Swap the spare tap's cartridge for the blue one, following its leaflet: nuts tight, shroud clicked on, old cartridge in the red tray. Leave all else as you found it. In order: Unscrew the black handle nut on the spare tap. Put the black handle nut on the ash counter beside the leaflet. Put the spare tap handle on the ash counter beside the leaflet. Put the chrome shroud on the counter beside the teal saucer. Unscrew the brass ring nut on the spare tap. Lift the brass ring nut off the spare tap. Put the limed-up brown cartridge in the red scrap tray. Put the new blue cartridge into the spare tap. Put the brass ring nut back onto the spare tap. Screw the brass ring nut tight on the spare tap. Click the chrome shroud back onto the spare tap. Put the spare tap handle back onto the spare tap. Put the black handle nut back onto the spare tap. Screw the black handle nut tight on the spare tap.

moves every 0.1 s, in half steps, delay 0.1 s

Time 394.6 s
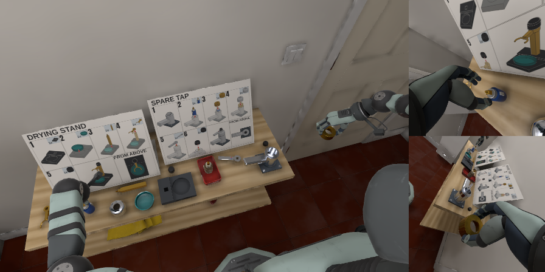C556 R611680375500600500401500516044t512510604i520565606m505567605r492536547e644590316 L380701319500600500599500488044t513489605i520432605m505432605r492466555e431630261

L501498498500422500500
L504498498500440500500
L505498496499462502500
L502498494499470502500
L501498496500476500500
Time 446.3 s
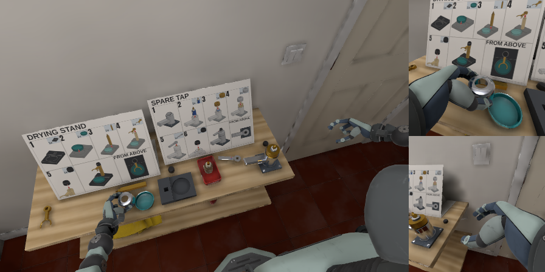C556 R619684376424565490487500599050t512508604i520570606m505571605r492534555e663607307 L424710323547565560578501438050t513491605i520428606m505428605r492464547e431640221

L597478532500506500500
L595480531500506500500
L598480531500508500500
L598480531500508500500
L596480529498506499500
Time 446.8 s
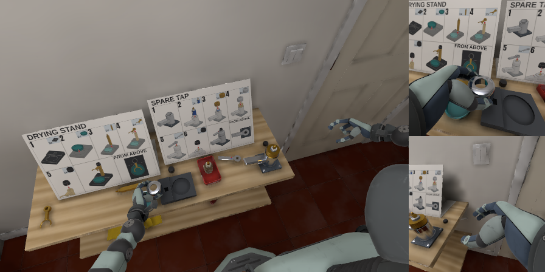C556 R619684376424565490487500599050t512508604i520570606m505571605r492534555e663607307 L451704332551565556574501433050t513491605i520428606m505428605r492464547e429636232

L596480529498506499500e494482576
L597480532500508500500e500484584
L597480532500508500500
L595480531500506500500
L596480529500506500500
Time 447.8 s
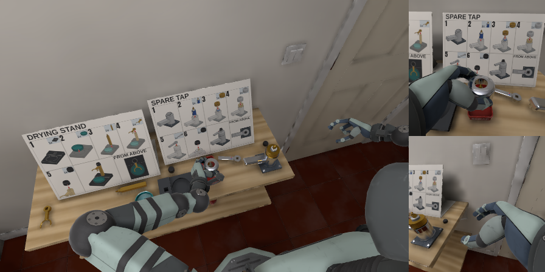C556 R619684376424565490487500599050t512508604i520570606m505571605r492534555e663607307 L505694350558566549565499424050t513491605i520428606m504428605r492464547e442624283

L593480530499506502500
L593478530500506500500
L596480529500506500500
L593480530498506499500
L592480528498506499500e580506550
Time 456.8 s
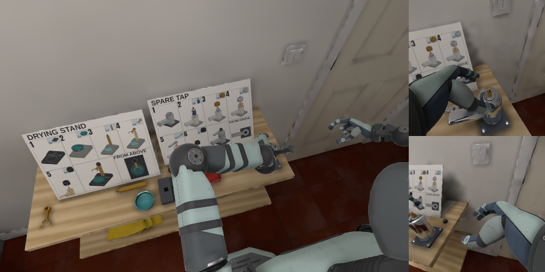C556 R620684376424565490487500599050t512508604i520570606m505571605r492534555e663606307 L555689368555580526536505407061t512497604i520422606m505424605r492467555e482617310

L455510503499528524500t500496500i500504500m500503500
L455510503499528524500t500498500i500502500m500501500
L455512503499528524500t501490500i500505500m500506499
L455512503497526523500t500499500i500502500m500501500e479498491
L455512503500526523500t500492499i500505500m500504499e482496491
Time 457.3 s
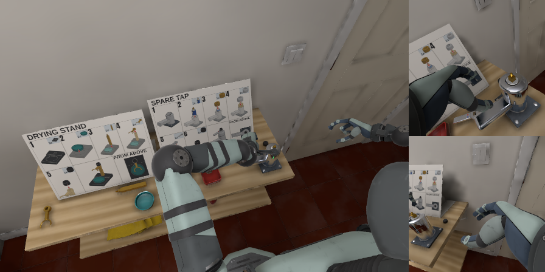C556 R620684376424565490487500599050t512508604i520570606m505571605r492534555e663606307 L543693369540591512508509401047t513490605i520429605m505431605r492467555e475613307

L455514503500528523500t500503500i500499500m500498500e488494493
L456514501499528524500i500499500e494494495
L462522501499528524500
L472534501499528524500t500502500
L482548501499526524500
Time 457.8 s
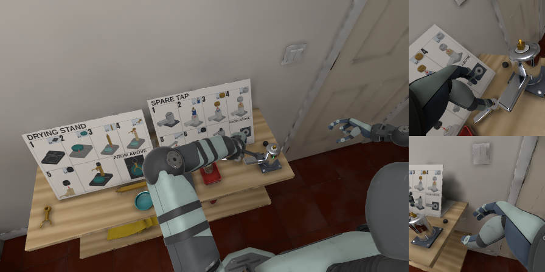C556 R619684376424565490487500599050t512508604i520570606m505571605r492534555e663607307 L531699370520598503480507402049t513492605i520429605m505430605r492467555e474612306

L493562499499526524500
L498564496498524522500
L501552496501520516500
L500530497501512508500
L500512497500504503500
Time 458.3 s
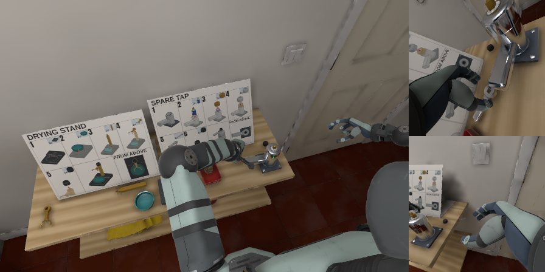C556 R620685376424565490487500599050t512508604i520570606m505571605r492534555e663606307 L529714370501600500459501409050t513492604i520429605m505430605r492467555e481619310

hold
hold
hold
hold
L500506500500506500500
L500518500500512500500
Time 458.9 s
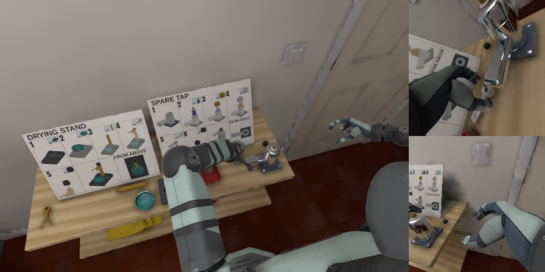C556 R620684376424565490487500599050t512508604i520570606m505571605r492534555e663606307 L529716371500600500456500410050t513492604i520429605m505430605r492467555e481620311

L500526500500512500500
L500528500500510500500
L500520500
L498514499
hold
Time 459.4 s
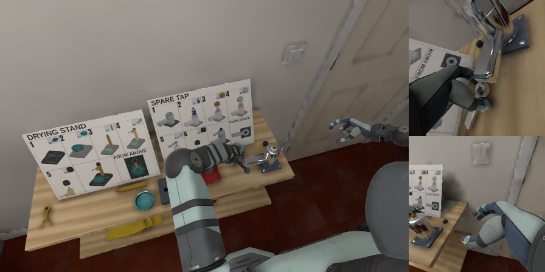C556 R620685376424565490487500599050t512508604i520570606m505571605r492534555e663606307 L529722371500600500450500413050t513492604i520429605m505430605r492467555e482625312

hold
Lt500498500i500502500m500501500
Lt500494500i500506500m500505500
Lt500491500i500509500m500508500
Lt500489500i500511500m500510500
Lt500489500i500511500m500511500
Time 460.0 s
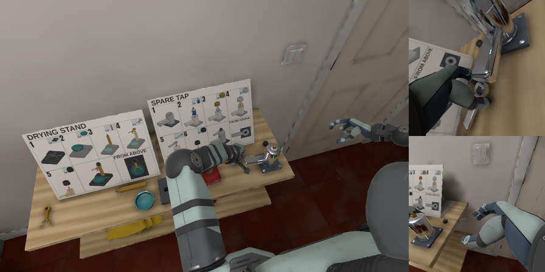C556 R620684376424565490487500599050t512508604i520570606m505571605r492534555e663606307 L529722371500600500450500413034t513484605i520438605m505437605r492467555e482625312

Lt500490500i500507500m500510500
Lt500496499i499502500m500501500
Lt501486496i499505498m500504498r500499498
Lt502478492i499509497m499508496r500500497
Lt502478493i499510497m499510496
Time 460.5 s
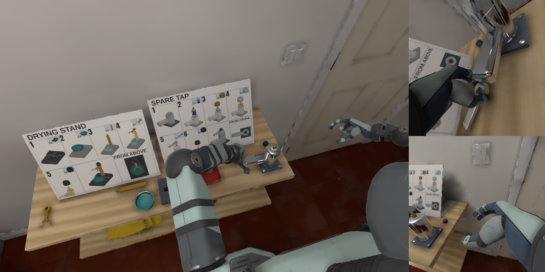C556 R620684376424565490487500599050t512508604i520570606m505571605r492534555e663606307 L529722371500600500450500413025t513479604i520442605m505441605r492466553e482625312

L500498497t502476492i498514496m500513495r500500498
L500490497m500514495r500500498
L500480497i498514496r500500498
L500468497t502475491r500500498
L500462497r500500498
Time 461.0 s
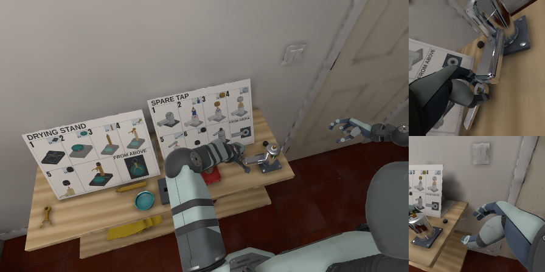C556 R620684376424565490487500599050t512508604i520570606m505571605r492534555e663606307 L529719371500600500450500413024t513479604i520443605m505441605r492466550e482622311

L498466496r500499498
L497476498
L498486499
Lr500499499e496504499
hold
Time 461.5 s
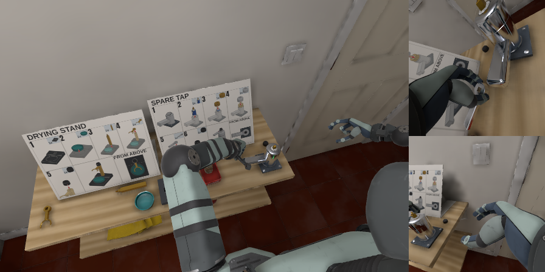C556 R620684376424565490487500599050t512508604i520570606m505571605r492534555e663606307 L529714371500600500450500413024t513479604i520443605m505441605r492465548e481618310

hold
hold
hold
Le487518500
Le474532498
Le471536495
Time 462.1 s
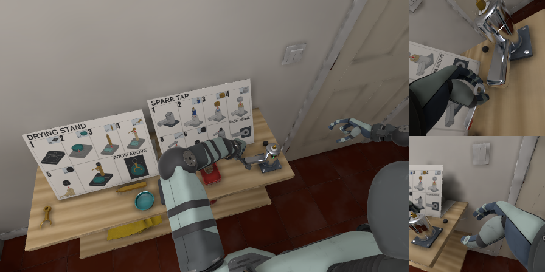C556 R620685376424565490487500599050t512508604i520570606m505571605r492534555e663606307 L529714371500600500450500413024t513479604i520443605m505441605r492464547e477622310

Le475538496
L500498497e478540496
L501490496500496500500e482532496
L500474497500488503500
L505456496500480503500
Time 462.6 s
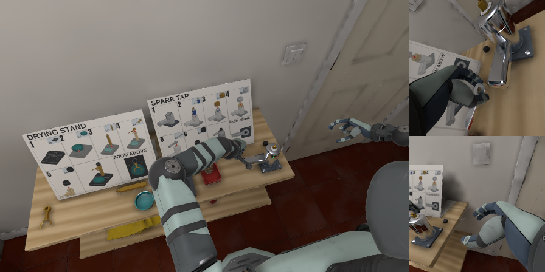C556 R619684376424565490487500599050t512508604i520570606m505571605r492534555e663606307 L529711371499600500454500411024t513479604i520443605m505441605r492465547e472628308

L524440496500474503500
L548430494501470506500
L572434492501470506500
L587436492499472504500
L591440490499474504500
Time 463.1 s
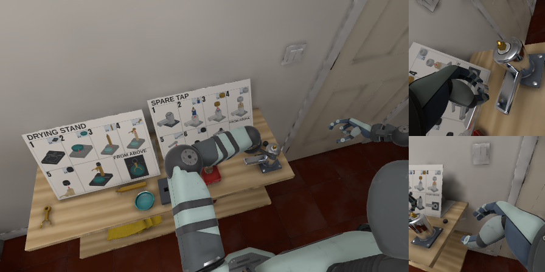C556 R620685376424565490487500599050t512508604i520570606m505571605r492534555e663606307 L544695370496600499479498402024t513479604i520443605m505441605r492464547e488617312

L590442489501474506500
L584448490499474504500
L563466491500480503500
L532492495e551512497
L507508498500498500500
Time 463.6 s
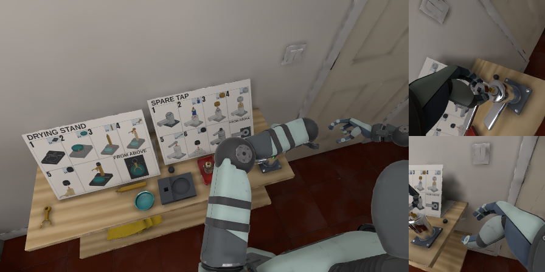C556 R620685376424565490487500599050t512508604i520570606m505571605r492534555e663606307 L563685368493600498498498400024t513479604i520443605m505441605r492464547e513614311

hold
hold
hold
hold
hold
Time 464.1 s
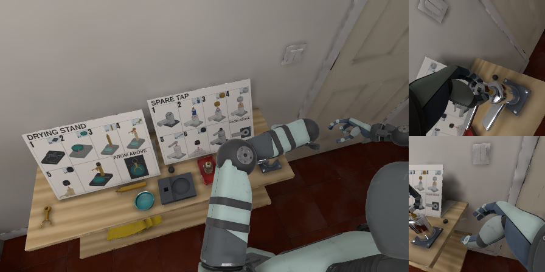C556 R620684376424565490487500599050t512508604i520570606m505571605r492534555e663606307 L563686368493600498498497400024t513479604i520443605m505441605r492464547e513614312

hold
hold
hold
hold
L500498497500500503500
L501500496
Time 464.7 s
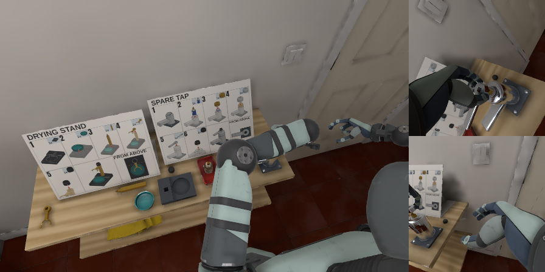C556 R619684376424565490487500599050t512508604i520570606m505571605r492534555e663606307 L563686368493600498498497400024t513479604i520443605m505441605r492464547e514615312

L501502496499500504500
L499504494498500506500
L499508494
L498512496
L497514498
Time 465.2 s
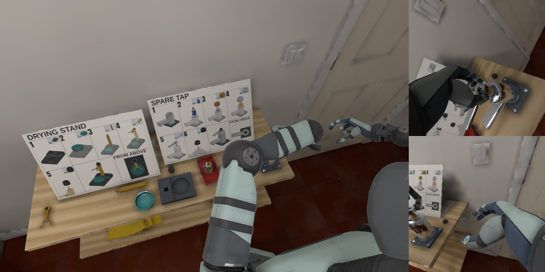C556 R620684376424565490487500599050t512508604i520570606m505571605r492534555e663606307 L563688368489599497498496400024t513479604i520443605m505441605r492464547e516616311

L497514498
L500510497
L498508496
hold
L498506496
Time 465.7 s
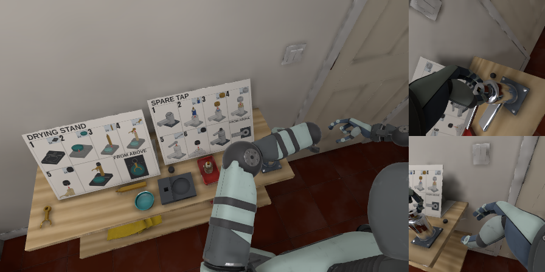C556 R620684376424565490487500599050t512508604i520570606m505571605r492534555e663606307 L563690368489599497498497400024t512479604i520443605m505441605r492464547e516617312

hold
hold
hold
L498506496500504500500
L498506496500508500500
L498506496500512500500
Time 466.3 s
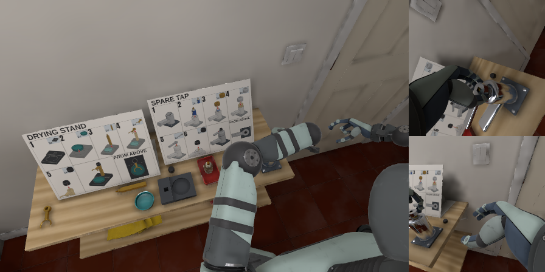C556 R620684376424565490487500599050t512508604i520570606m505571605r492534555e663607307 L564690368489599497496497400024t512479604i520443605m505441605r492464547e515617312

L497502498500516500500
L498498496500514500500
L498496496500510500500
hold
hold
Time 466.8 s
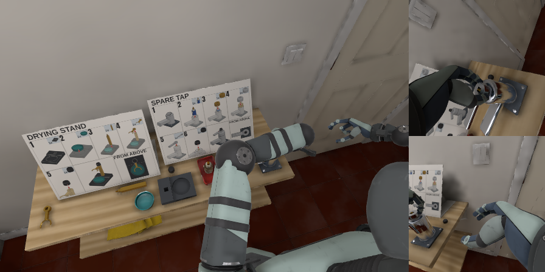C556 R619684376424565490487500599050t512508604i520570606m505571605r492534555e663606307 L563691368489599498485496401024t512479604i520443605m505441605r492464547e512616312

hold
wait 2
L498502496500498500500t502475491m500514494r500499499
L498506496502496501500
L498506496502494501500
L497506498500494500500
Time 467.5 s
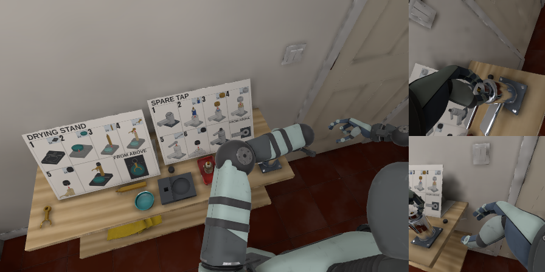C556 R620684376424565490487500599050t512508604i520570606m505571605r492534555e663606307 L563692368488599499487497401024t512479604i520443605m505441605r492464547e513617312

hold
L498500496500498500500
hold
hold
hold
